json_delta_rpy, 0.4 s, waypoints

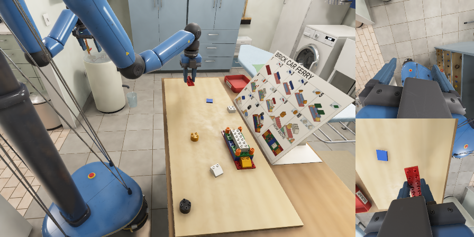R 530 -318 102, 1 1 -100, -72 69 0, 31. L 412 304 160, 21 5 -98, 34 -94 2, 94. Base. Camera -226 -781 531, 65 45 -61, 59 -81 2

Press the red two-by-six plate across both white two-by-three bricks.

{"right": {"position": {"x": -76.6, "y": -128.5, "z": 0.5}, "rotation": {"roll": -0.4, "pitch": 0.5, "yaw": -1.8}, "grip": 0.00}, "left": {"position": {"x": 0.3, "y": 0.0, "z": -0.1}}, "base": {"forward": 0.1, "left": -0.1, "turn_left": 0.0}}
